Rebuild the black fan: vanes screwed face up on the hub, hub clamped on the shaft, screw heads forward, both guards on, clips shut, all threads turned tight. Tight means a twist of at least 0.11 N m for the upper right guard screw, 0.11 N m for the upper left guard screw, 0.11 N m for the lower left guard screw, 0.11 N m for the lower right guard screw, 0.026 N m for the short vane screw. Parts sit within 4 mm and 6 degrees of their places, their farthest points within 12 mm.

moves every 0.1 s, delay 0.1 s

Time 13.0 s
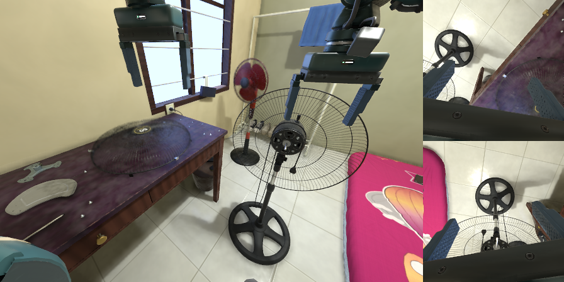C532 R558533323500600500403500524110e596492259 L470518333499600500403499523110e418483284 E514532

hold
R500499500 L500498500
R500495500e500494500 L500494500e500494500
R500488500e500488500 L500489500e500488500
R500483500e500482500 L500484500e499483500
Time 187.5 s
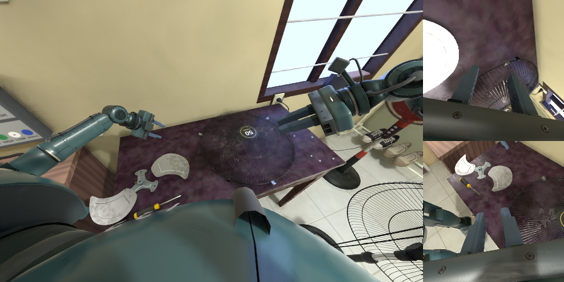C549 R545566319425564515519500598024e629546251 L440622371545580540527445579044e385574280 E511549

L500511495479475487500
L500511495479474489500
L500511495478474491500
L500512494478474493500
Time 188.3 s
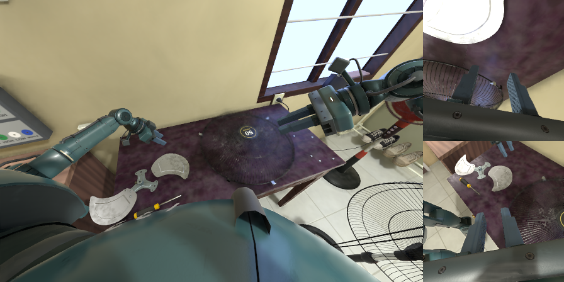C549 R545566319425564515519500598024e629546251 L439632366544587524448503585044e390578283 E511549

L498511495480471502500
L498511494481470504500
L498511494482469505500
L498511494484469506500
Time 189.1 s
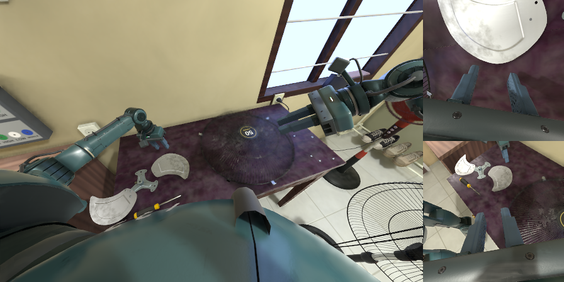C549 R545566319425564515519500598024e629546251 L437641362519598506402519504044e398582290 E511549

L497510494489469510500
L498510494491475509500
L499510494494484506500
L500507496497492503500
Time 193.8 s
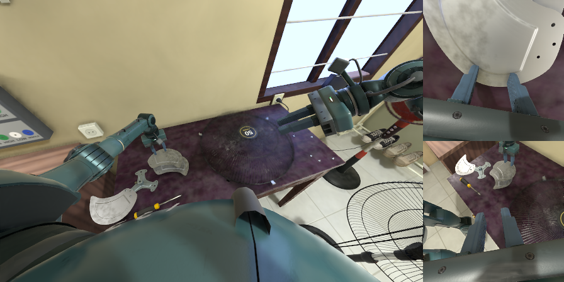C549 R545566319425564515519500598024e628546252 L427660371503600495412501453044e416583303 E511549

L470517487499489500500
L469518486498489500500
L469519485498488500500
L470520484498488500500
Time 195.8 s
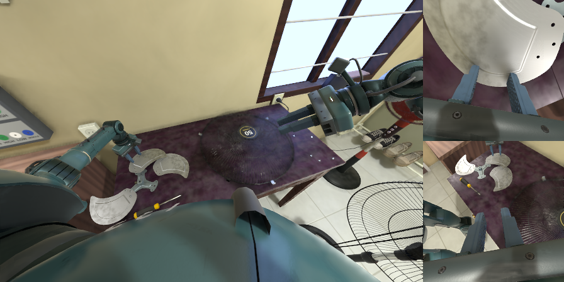C549 R545566320424564515519500598024e628546252 L395660360506600498462501408043e399584290 E511549

L484520479496484500500
L485520479496484500500
L486521479497484501500
L487521479497484501500
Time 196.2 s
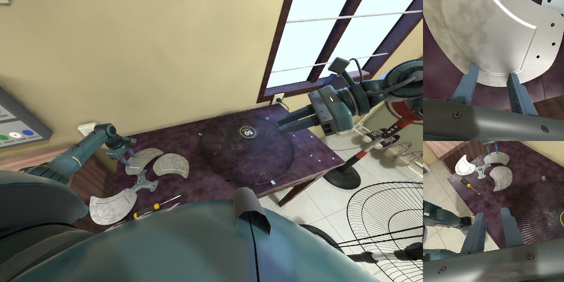C549 R545566319424564515519500598024e628546252 L391660356507600500480501402043e394584285 E511549

L488520479496484500500
L490520478496484499500
L491521477496484500500
L494521476496484500500
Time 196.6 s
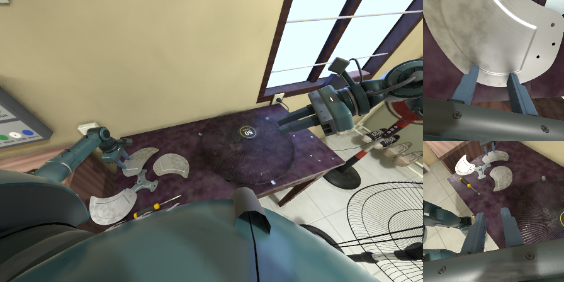C549 R545566319424564515519500598024e628546251 L386660351507600502505501400043e391584280 E511549

L498520476496484500500
L500521477497485499500
L502520480497488499500
L503521483496492499500
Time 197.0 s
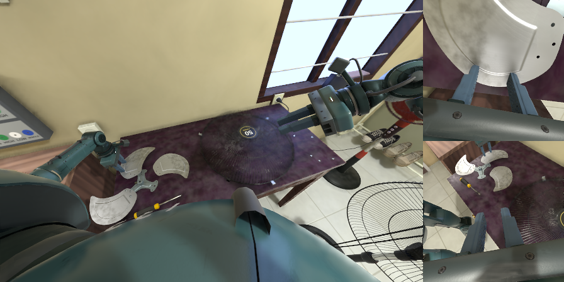C549 R545566319424564515519500598024e628546251 L385660346506600503526502403043e387584273 E511549

hold
hold
L504520488
hold
hold
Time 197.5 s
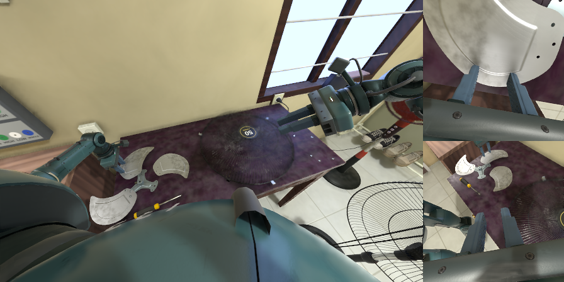C549 R545566319424564515519500598024e628546251 L385660345506600503530501405043e386584272 E511549

hold
L506518490
L509515492
L513513494496500498500
L515511497
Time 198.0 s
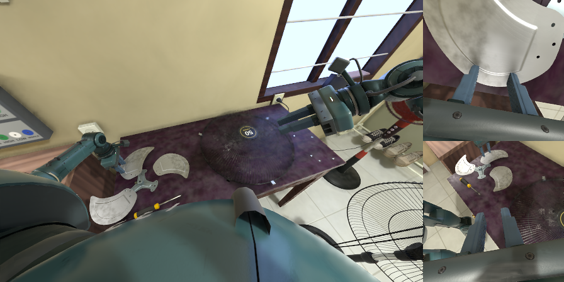C549 R545566319425564515519500598024e628546251 L386660345505600502531501405043e387584272 E511549

L516510500
L516509501
L514508501
hold
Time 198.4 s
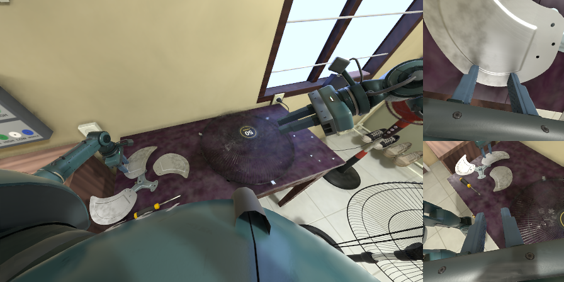C549 R545566319425564515519500598024e628546251 L391659346505600501531500405044e388584272 E511549

hold
hold
L504507498499501498500
L504507500500501498500
L505507500500501499500
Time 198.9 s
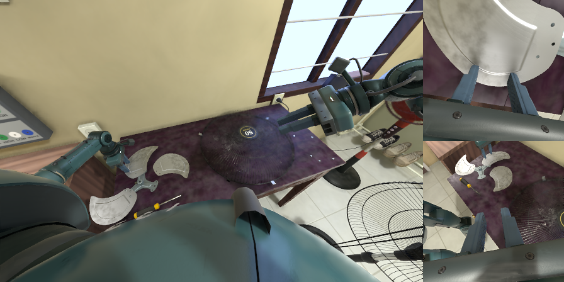C549 R545566319425564515519500598024e628546251 L391659346506600502531500405044e388585273 E511549

L505507500500501499500
hold
hold
L503507500
L503507501
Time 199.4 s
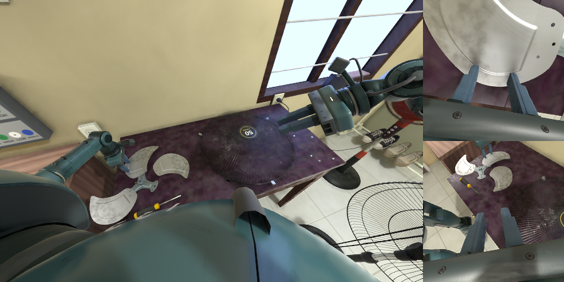C549 R545566319425564515519500598024e628546251 L392660346505600502530501405044e388585273 E511549

L503507502500502499500
L503507501
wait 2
L501502500
L502501500
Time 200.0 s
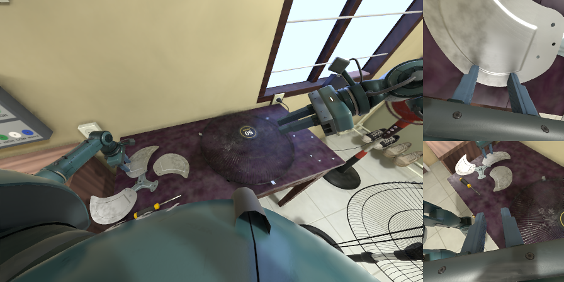C549 R545566319425564515519500598024e628546251 L392660347505600502529501404044e389585273 E511549

L502500500500500499500
L502497499
L502494499
L501492500
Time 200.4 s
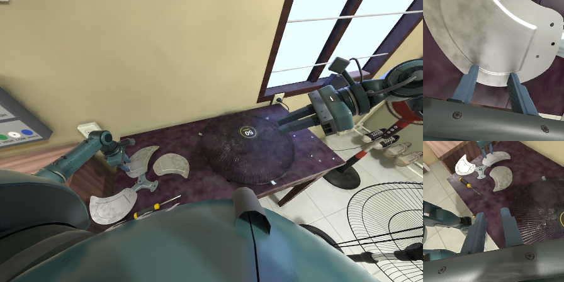C549 R545566319425564515519500598024e628546251 L392659346506600502529501404044e388585272 E511549

hold
hold
L500500500
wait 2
L499503500500498500500
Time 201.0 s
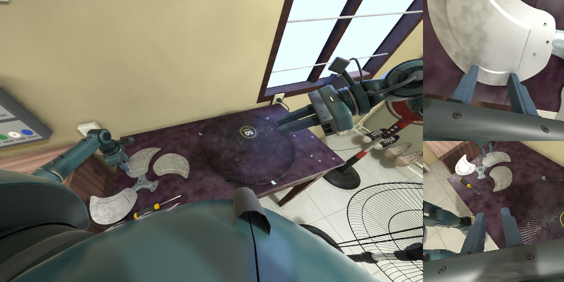C549 R545566319425564515519500598024e629546251 L393657346506600502529500404044e388584272 E511549

L499506500500497500500
hold
L500502501500499500500
hold
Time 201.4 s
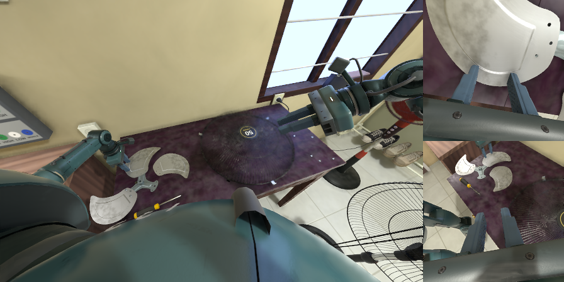C549 R545566319425564515519500598024e629546251 L392658346506600502531500405044e388584272 E511549

hold
hold
L500503500
L500506500
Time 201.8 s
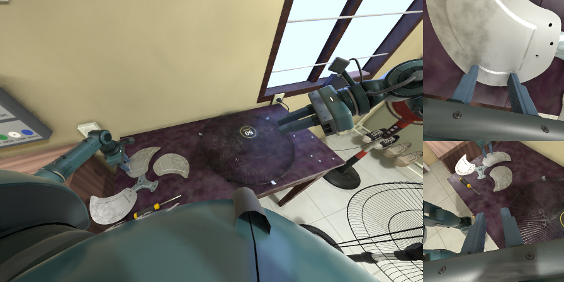C549 R545566319425564515519500598024e629546251 L392658346506600502532500405044e388585272 E511549

L500508500
L501508499
L501509499
hold
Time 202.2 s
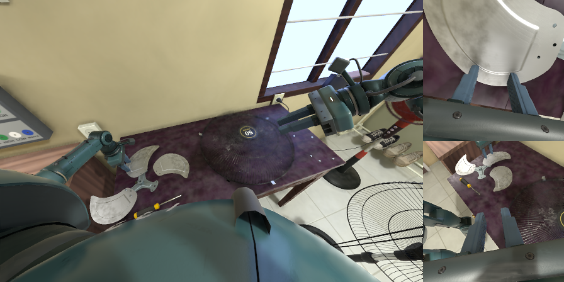C549 R545566319425564515519500598024e628546251 L392660347506600503532501405044e389585273 E511549

hold
L500502500
L501503499
L501501499
L501498499
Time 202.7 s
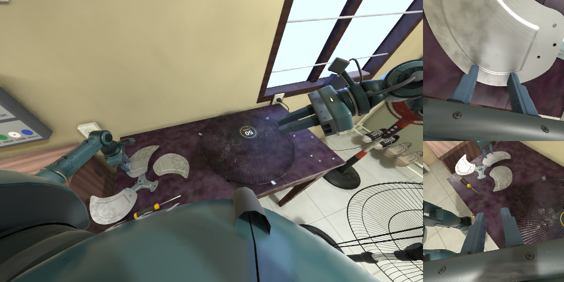C549 R545566319425564515519500598024e628546251 L392659347506600502532500405044e389585273 E511549

L500495500
L500492500
hold
L500498500
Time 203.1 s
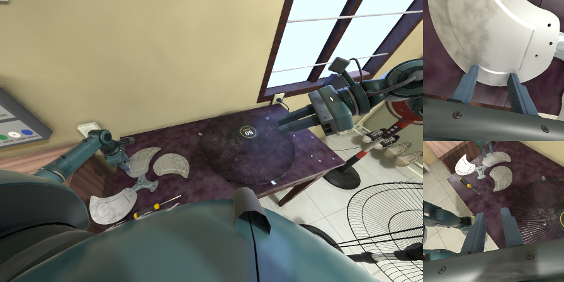C549 R545566319425564515519500598024e629546251 L393658346506600502532500405044e388584272 E511549

hold
hold
L500490500
L500480500
L499468501
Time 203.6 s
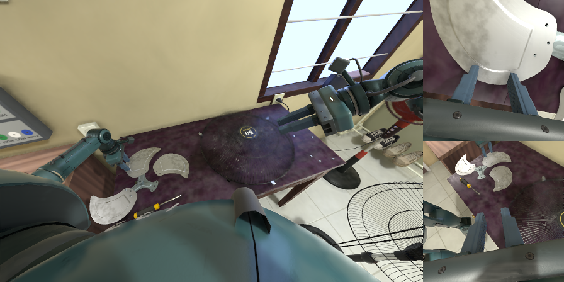C549 R545566319425564515519500598024e629546251 L393657346506600502532500405044e387584272 E511549

L500462501
L500458500
L500459500
L500465501
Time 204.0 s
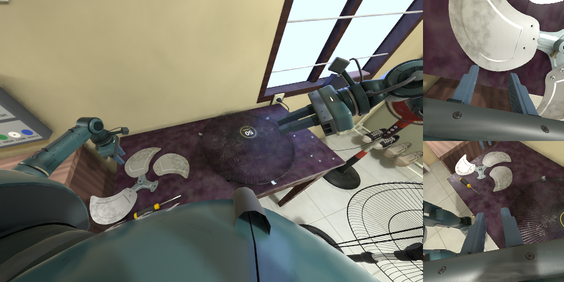C549 R545566319425564515519500598024e629546251 L393640346506600503532501405044e383578270 E511549

L500475501
L500486500
hold
hold
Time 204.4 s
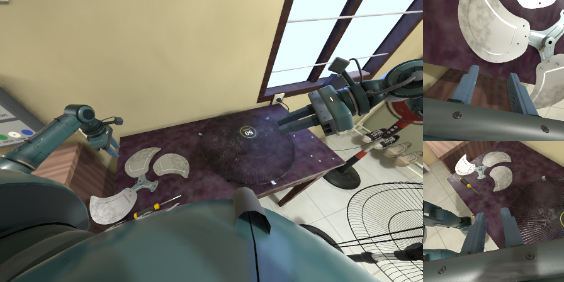C549 R545566319425564515519500598024e628546251 L393629346506600503532501405044e380573270 E511549

hold
hold
hold
B500495495
B499488486
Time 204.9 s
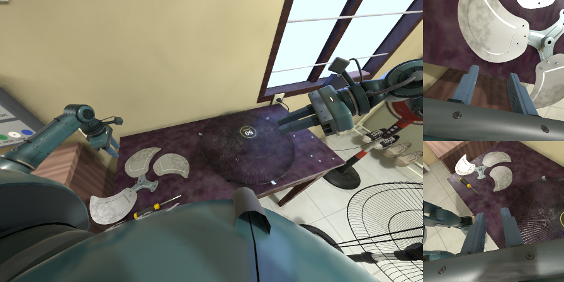C549 R545566319425564515519500598024e629546251 L393629346506600502532500405044e380573270 E511549

L501499500 B499479476
B498473470
B498470467
B498470467
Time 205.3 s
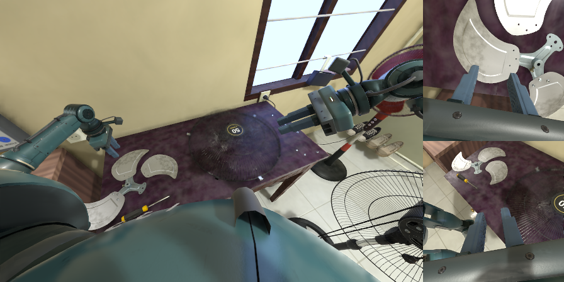C549 R545566319425564515519500598024e626546253 L392629346506600502532500405044e378573269 E511549

B498473470
B498480477
B499489487
B501495493
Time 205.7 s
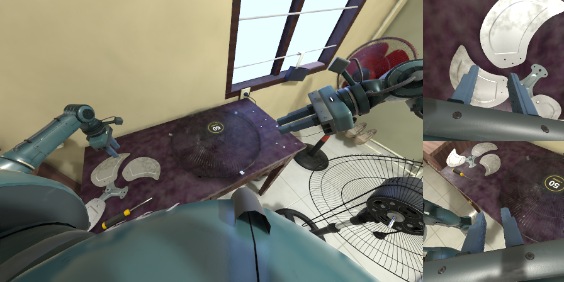C549 R545566319424564515519500598024e627546252 L392629346506600502532500405044e378573270 E511549

B507494487
B514487472
B521478457
B526471446
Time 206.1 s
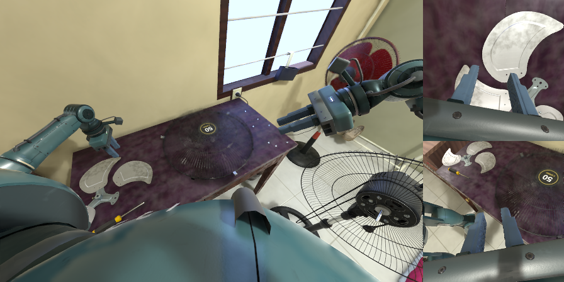C549 R545566319425564515519500598024e627546252 L393629346506600502532500405044e379573268 E512549

B529466439
B530465436
B530466437
B527471444
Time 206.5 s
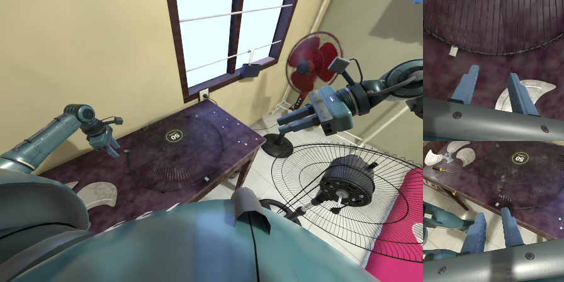C549 R545566319425564515519500598024e626546252 L392629346506600502532500405044e377573266 E511549

B522476454
B515484468
B507492485
hold
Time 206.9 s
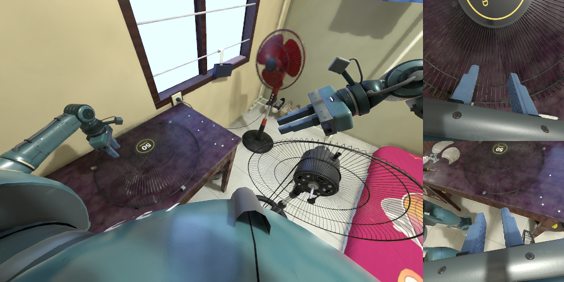C549 R545566319424564515519500598024e627546251 L392629346506600502532500405044e379573269 E511549

hold
hold
hold
hold
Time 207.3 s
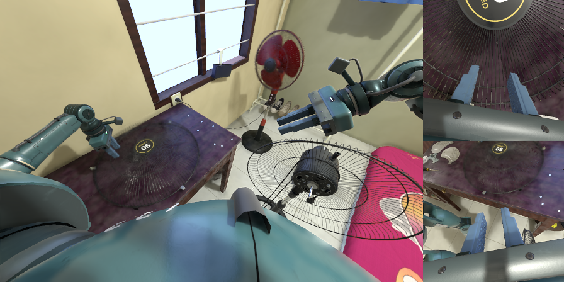C549 R545566319425564515519500598024e629546251 L393629346506600502532500405044e380573270 E511549

hold
L515502505504499494478
L532504512508498487500
L550505518511496479500
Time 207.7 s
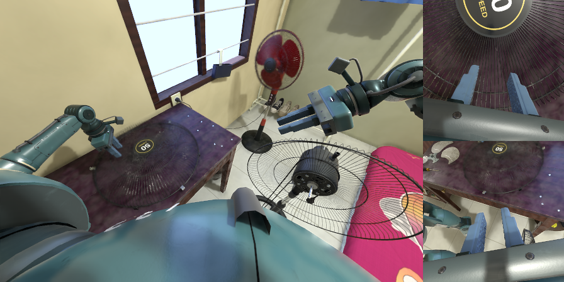C549 R545566319425564515519500598024e629546251 L397630348512599506533502406044e380574270 E511549

L560505521513495475500
L565506522514495475500
L565506523513495476500
L565505522510495479500
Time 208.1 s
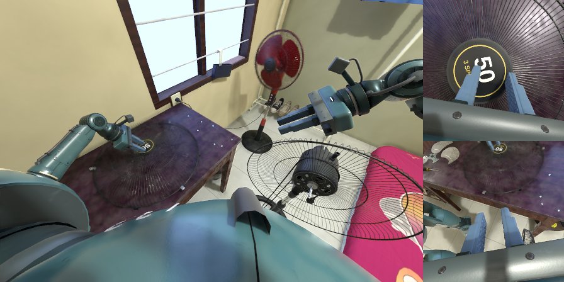C549 R545566319425564515519500598024e629546251 L422632357543586525540506409033e387586268 E511549

L564505522508495481500
L563506521506495485500
L562507520504495488500
L561507520502495492500
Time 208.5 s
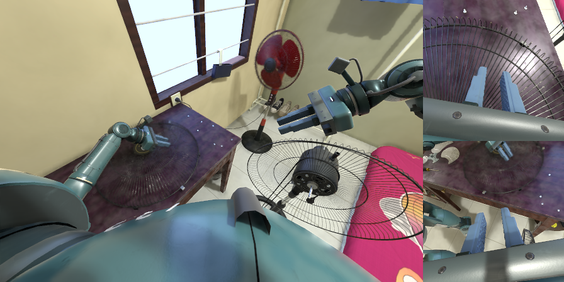C549 R545566319425564515519500598024e629546251 L449634366561570537548505412022e401598270 E511549

L561508520500495496500
L560508519498495500500
L559509518497495502500
L559509518495495505500
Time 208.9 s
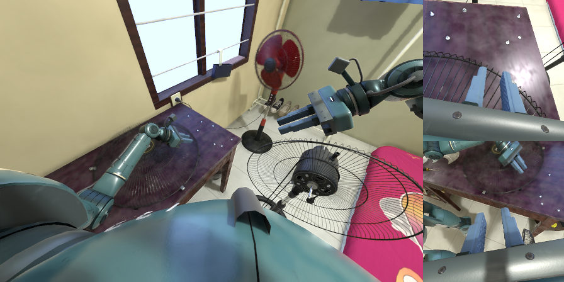C549 R545566319425564515519500598024e629546251 L474637374562567541555501416022e418603278 E511549

L557511518494495507500
L553518516495496507500
L548526514496497506500
L535529510497498504500
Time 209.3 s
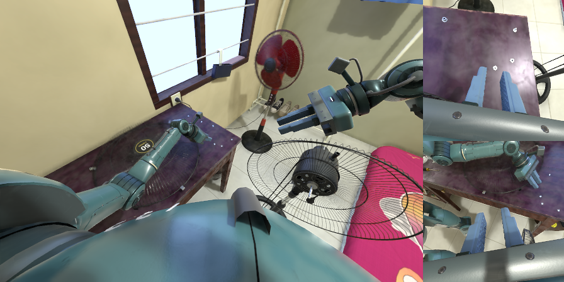C549 R545566319425564515519500598024e628546251 L498644382553575540560500420022e437601290 E511549

L523526506
L511518502
hold
L499501500
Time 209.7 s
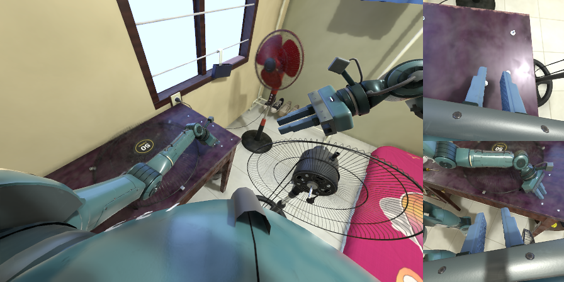C549 R545566319425564515519500598024e628546251 L507653385551577539561500421022e450597295 E511549

hold
hold
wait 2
L496505502
L493509504
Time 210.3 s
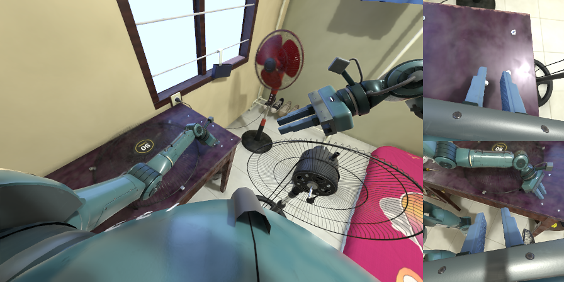C549 R545566319425564515519500598024e628546251 L506653385551577539561500421022e450597295 E511549

L495507503
hold
hold
L500500500
L500502500
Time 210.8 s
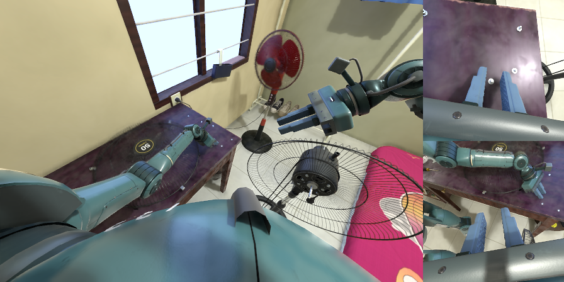C549 R545566319425564515519500598024e628546251 L505655386551577539561500421022e450596296 E511549

L500505500
L500506500
L500505500
L500505500
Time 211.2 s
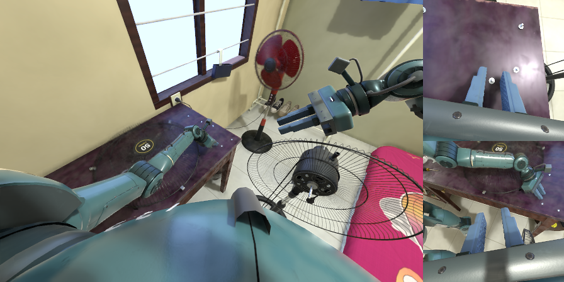C549 R545566319425564515519500598024e628546251 L505657386551577539561500421022e451596296 E511549

L500505500
L500506500
L500500500
hold
